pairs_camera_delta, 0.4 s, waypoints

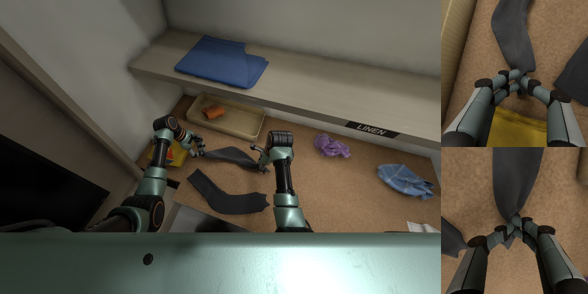R 192 80 782, -4 44 90, 40 -81 42, 0, tips 0 -9 146, 12 2 147, -12 3 147. L -93 12 812, 49 40 77, -17 91 -37, 0, tips 0 18 144, 12 1 145, -12 3 144. Base. Head 0 58. Camera 1557, 0 -53 -85

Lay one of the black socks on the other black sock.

R: position x=-11 y=-4 z=-91 rotation rx=+14.2 ry=-7.8 rz=-0.2 thumb thumb_x=+0 thumb_y=+26 thumb_z=-15 index index_x=+0 index_y=-20 index_z=-11 middle middle_x=+0 middle_y=-22 middle_z=-12 | L: position x=+0 y=-17 z=-71 rotation rx=+7.8 ry=+2.3 rz=+7.2 thumb thumb_x=+0 thumb_y=-20 thumb_z=-10 index index_x=+0 index_y=+14 index_z=-9 middle middle_x=+0 middle_y=+14 middle_z=-9
